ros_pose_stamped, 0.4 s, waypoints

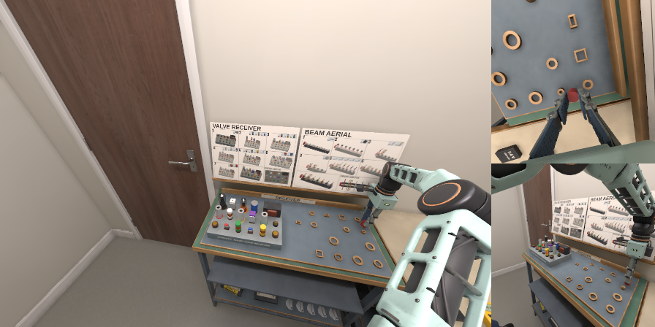R 602 -315 69, 0 0 -100, 100 0 0, 24. Base. Camera 8 151 713, 82 15 -55, 18 -98 0
pose: {position: {x: 0.6022, y: -0.3150, z: 0.0687}, orientation: {x: -0.708, y: -0.706, z: 0.002, w: 0.001}}
gripper: {position: 0.0236}
base: {forward: 0.0000, left: 0.0000, turn_left: 0.000}

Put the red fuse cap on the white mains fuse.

pose: {position: {x: 0.5864, y: -0.2431, z: 0.1142}, orientation: {x: -0.618, y: -0.786, z: 0.002, w: 0.004}}
gripper: {position: 0.0129}
base: {forward: -0.0001, left: -0.0001, turn_left: 0.000}
